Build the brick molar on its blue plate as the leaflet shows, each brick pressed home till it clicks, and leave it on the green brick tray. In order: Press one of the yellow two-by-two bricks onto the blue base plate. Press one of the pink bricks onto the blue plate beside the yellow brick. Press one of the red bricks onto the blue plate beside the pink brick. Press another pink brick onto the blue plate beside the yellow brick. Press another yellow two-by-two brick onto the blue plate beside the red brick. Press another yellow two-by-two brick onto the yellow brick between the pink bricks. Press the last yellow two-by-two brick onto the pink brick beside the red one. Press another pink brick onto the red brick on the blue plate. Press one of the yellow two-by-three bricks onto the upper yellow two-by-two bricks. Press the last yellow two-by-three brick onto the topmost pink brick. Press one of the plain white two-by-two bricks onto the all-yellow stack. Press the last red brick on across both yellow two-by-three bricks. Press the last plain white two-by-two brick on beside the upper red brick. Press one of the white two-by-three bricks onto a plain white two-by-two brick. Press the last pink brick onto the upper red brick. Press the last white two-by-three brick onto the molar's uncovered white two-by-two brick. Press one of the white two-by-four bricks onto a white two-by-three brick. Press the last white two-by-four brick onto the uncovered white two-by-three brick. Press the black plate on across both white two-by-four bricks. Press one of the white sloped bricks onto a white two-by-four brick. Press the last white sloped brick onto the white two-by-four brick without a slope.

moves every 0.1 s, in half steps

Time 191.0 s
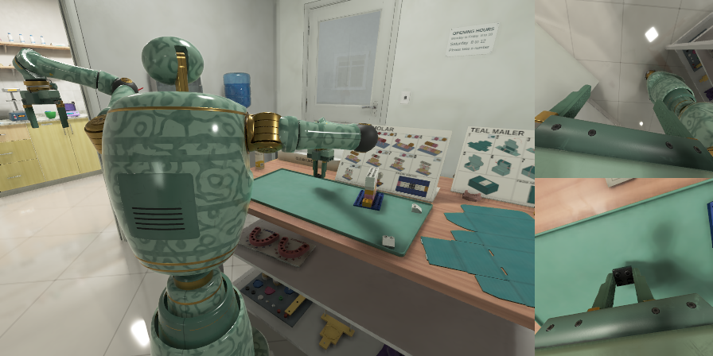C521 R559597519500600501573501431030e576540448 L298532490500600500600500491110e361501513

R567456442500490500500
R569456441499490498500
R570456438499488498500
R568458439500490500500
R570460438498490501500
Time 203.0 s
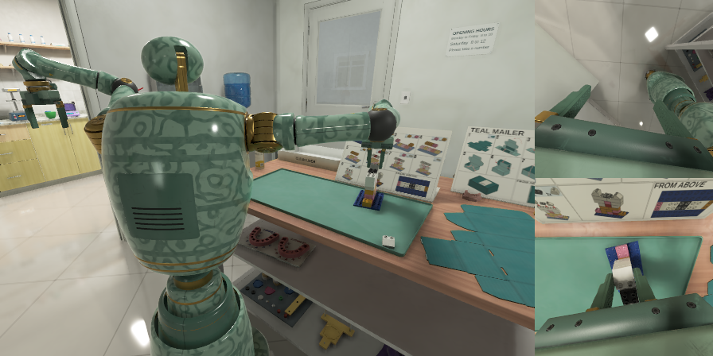C521 R607580493500600501587500451048e577527426 L297532490500600500600500491110e361501513

hold
hold
R500494500
R503478501
R500462496
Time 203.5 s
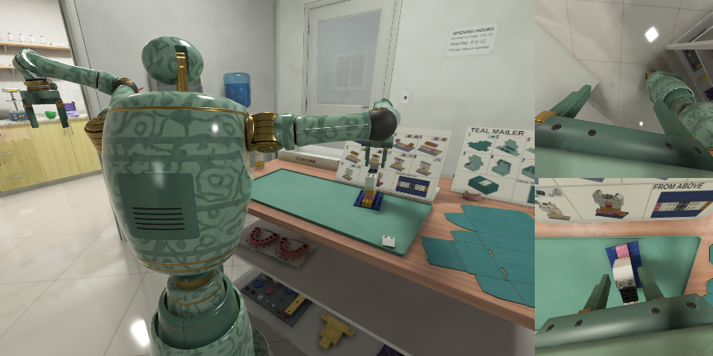C521 R607579493501600501587500451048e577527426 L298532490500600500600500491110e361501513

R493464474
R487476449500498500500
R483492431500496500500e484478430
R479508417500496500500e478482419
R477518410498496501500e471482415
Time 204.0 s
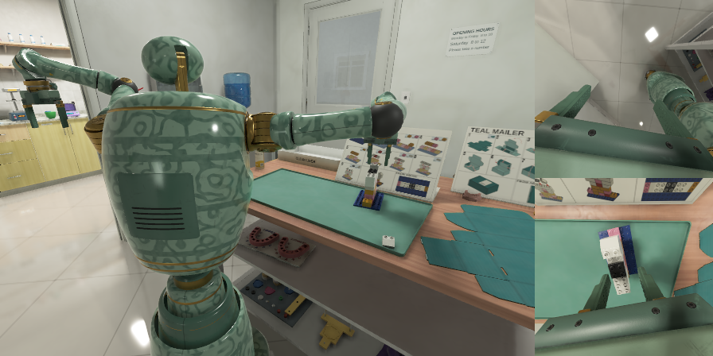C521 R604573481501600502588500452048e573521411 L297532490500600500600500491110e361501513

R477520406498496501500e465482418
R478522408499496503500e461488418
R478528408501496502500e457494423
R477534410500496500500e455500427
R477538413498496501500e454504434
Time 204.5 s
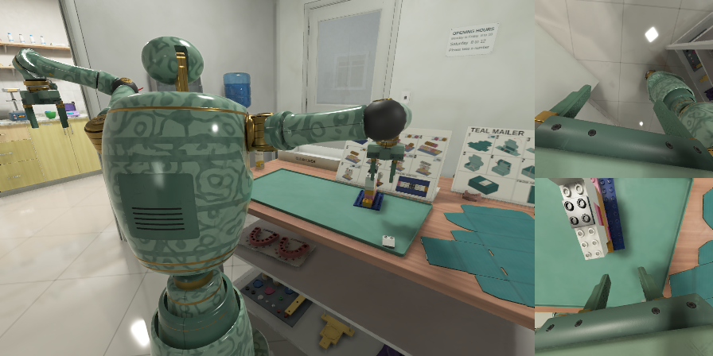C521 R597581453501600502590500456048e562519389 L297532490500600500600500491110e361501513

R478540412498496501500e453506440
R478540412498496501500
R479540414500496500500
R479538417501496502500
R480534426499496503500e452508461
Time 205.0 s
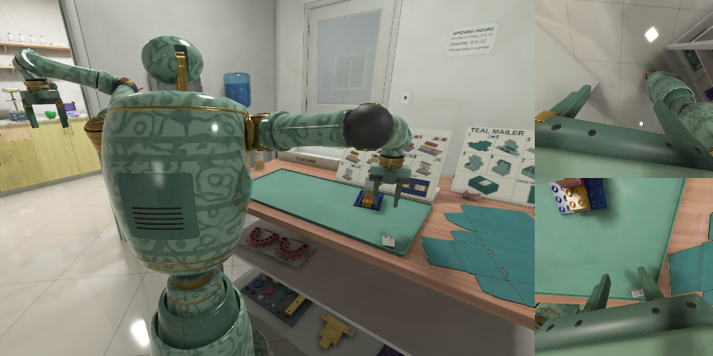C521 R592593429500600502592500460048e547520373 L297532490500600500600500491110e361501513

R484530437498496501500e466464483
R487528445500496500500e486388523
R485528438e499368548
R487528437499498498500e501412544
R491524447499496498500e500456526
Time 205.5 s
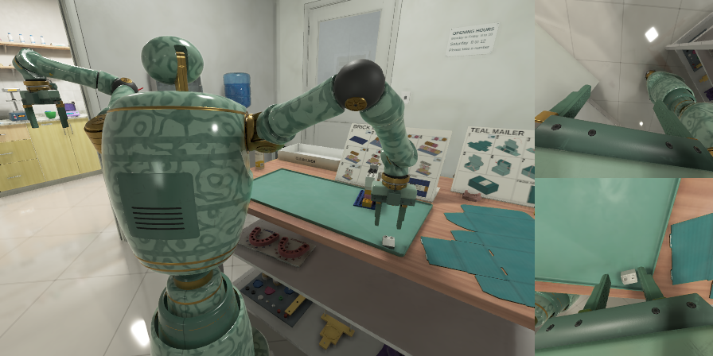C521 R587601414500600501592501462048e543499378 L297532490500600500600500491110e361501513

R493518462e499482510
R497510480e499494503
R499502494e501498502
hold
hold
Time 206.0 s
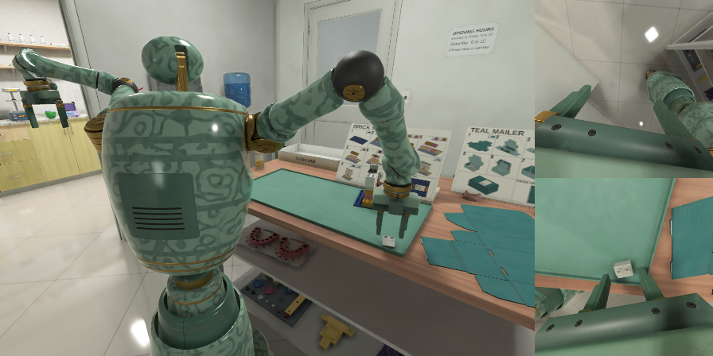C521 R586604407500600501593500463048e543496379 L297532490500600500600500491110e361501513

hold
hold
R499500503
hold
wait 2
R501518497e512504509
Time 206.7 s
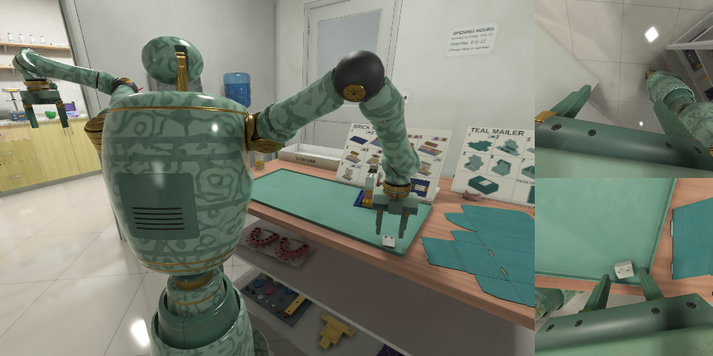C521 R586604407500600501593500464048e543496379 L297532490500600500600500491110e361501513

R500534496e525506517
R501530497e522504517
R501520497e516502514
R499510498e508502509
Re502500503
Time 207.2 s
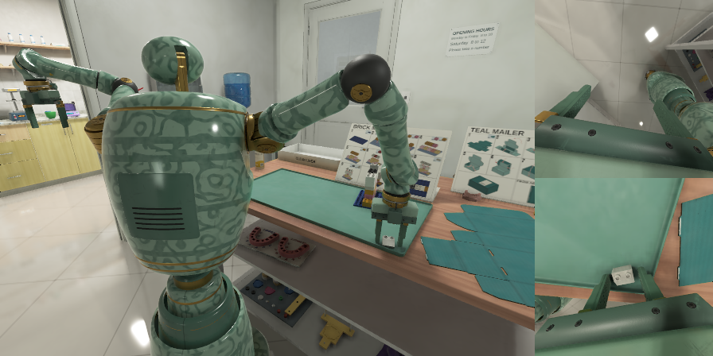C521 R586611407500600501593500463048e548498383 L297532490500600500600500491110e361501513

R500500500501500502500
R500498500501500502460
R500500500500500500460
R500500500500500500467
hold
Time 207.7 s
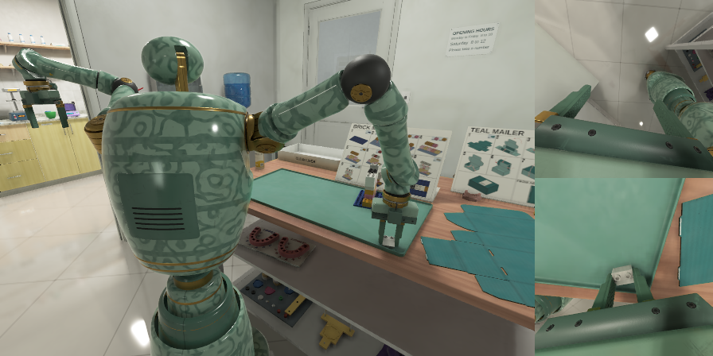C521 R586611407500600501593501463030e548498383 L297532490500600500600500491110e361501513

R500496500
R500478500e493478507
R499460503e488462515
R502452518500502500500
R506454536
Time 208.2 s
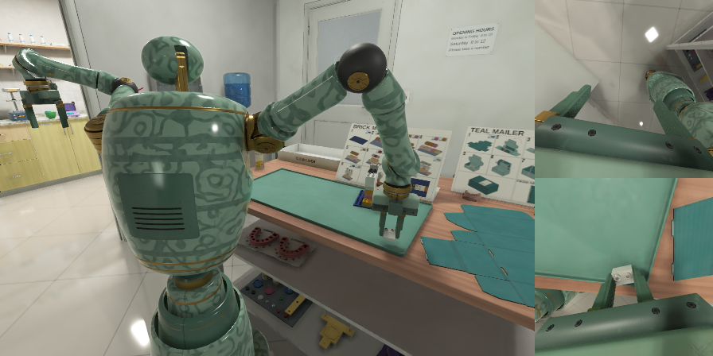C521 R586604408500600501593501463030e546492386 L297532490500600500600500491110e361501513

R510458557500504500500
R510462574500506500500
R511460585500504500500
R512460587502504499500
R512460587502506499500e516496525
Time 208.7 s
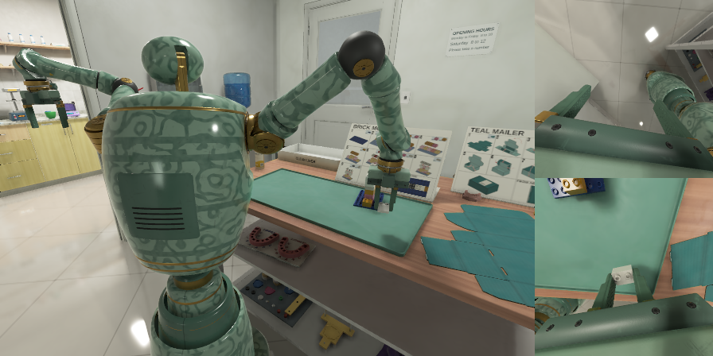C521 R589592429500600501591500459030e549486395 L297532490500600500600500491110e361501513

R513458586e520502525
R514460588500504500500e521500534
R513460589500506500500e523498540
R511460590502506499500e522498543
R513460586502504499500
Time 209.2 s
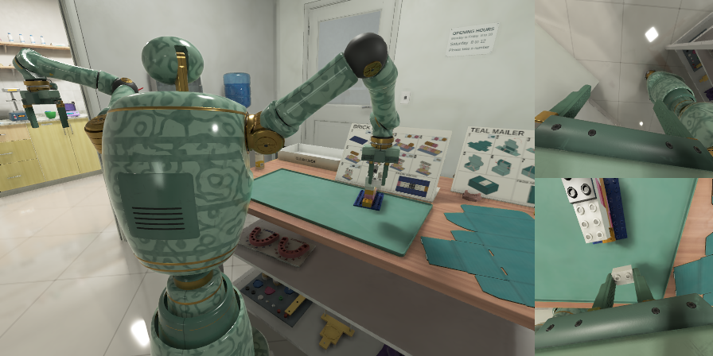C521 R593580453500600500589500454030e555485405 L297532490500600500600500491110e361501513

R512472580502504499500
R510484574501504502500
R508492559501504502500
R506498541502504499500
R503504520
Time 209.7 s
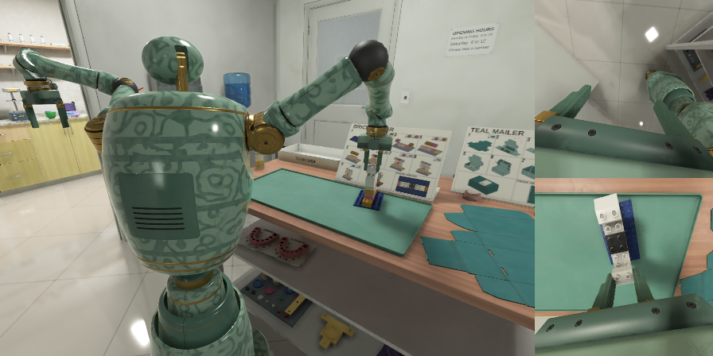C521 R595576470499600501587501451030e561487416 L298532490500600500600500491110e361501513

R500510504
hold
hold
hold
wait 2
R501502497
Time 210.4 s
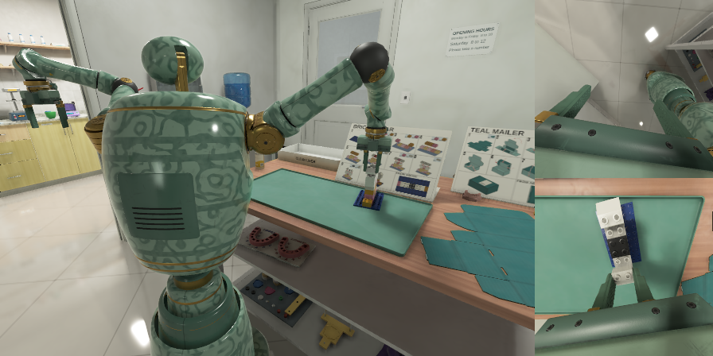C521 R595577472500600501587500451030e562488417 L297532490500600500600500491110e361501513

R502506496500502500500
R501508497
R501512497
R500518500
R500524500
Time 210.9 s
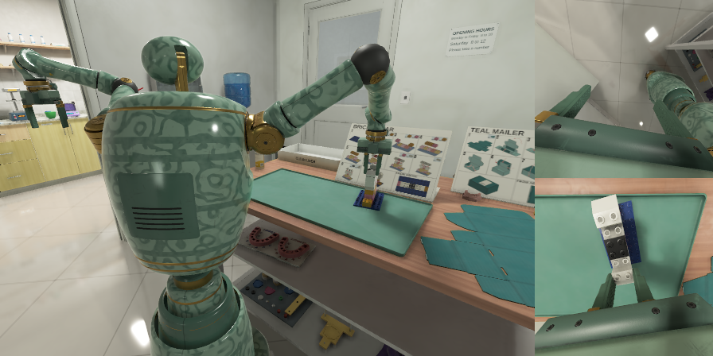C521 R596580471500600501587500450030e563489417 L297532490500600500600500491110e361501513

R500520500
hold
hold
hold
R500510500
R500500500500500500518
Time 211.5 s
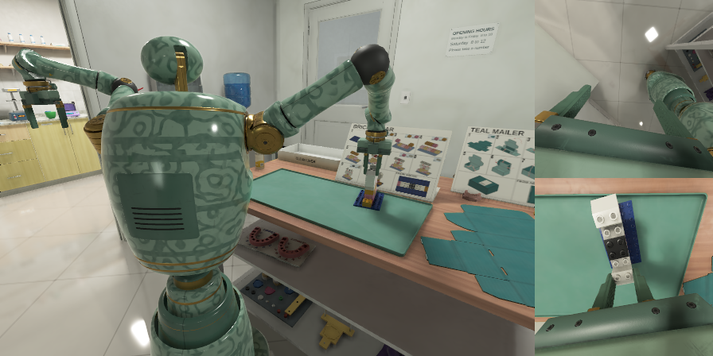C521 R596580471500600501587500450030e563489418 L297532490500600500600500491110e361501513

hold
R499500498
hold
R499494498
R500478500
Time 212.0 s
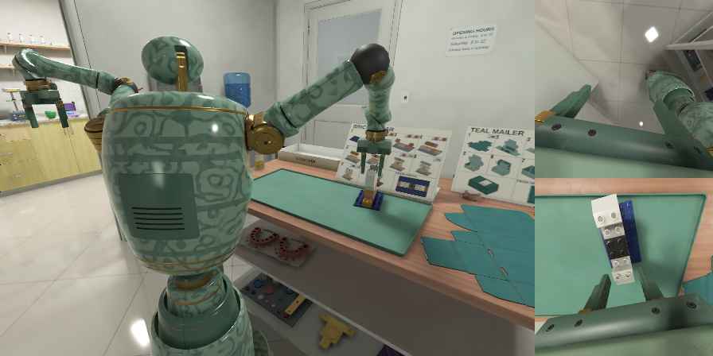C521 R595579471500600501587501450048e562489417 L297532490500600500600500491110e361501513

R499460498500500500522
R497446488
R495442473
R490446443
R484454418e453482428
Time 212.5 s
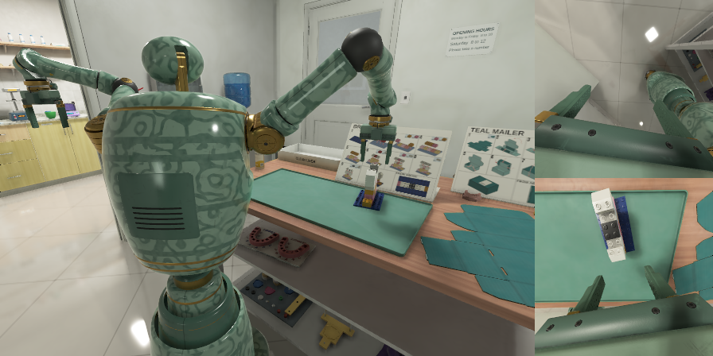C521 R594565462501600501587500450070e554482410 L297532490500600500600500491110e361501513

R485464411e460506412
R485474415e467524412
R490486438e476528435
R495494461e486522459
R496498482e496512482
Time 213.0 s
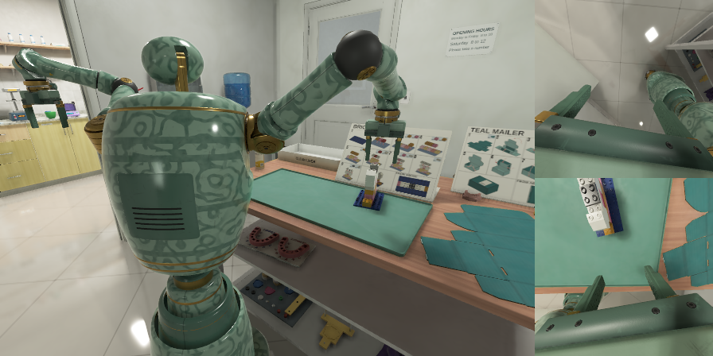C521 R591560445500600502587501450070e546486391 L297532490500600500600500491110e361501513

hold
hold
hold
hold
hold
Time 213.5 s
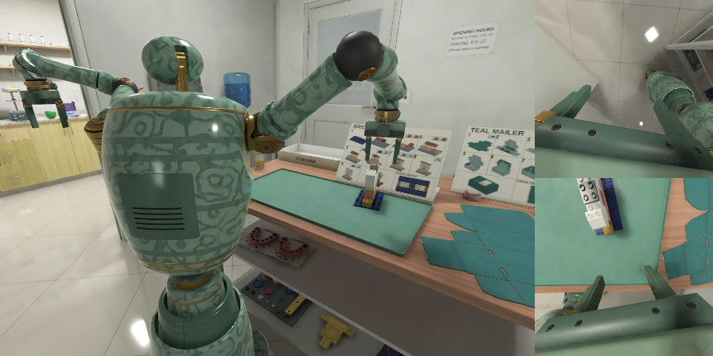C521 R591560445500600501587500450070e546487390 L297532490500600500600500491110e361501513

hold
hold
hold
hold
hold
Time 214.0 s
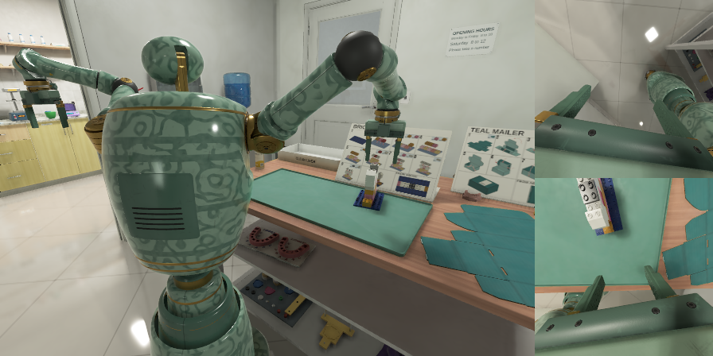C521 R591560445500600501587500450070e546487390 L297532490500600500600500491110e361501513

done
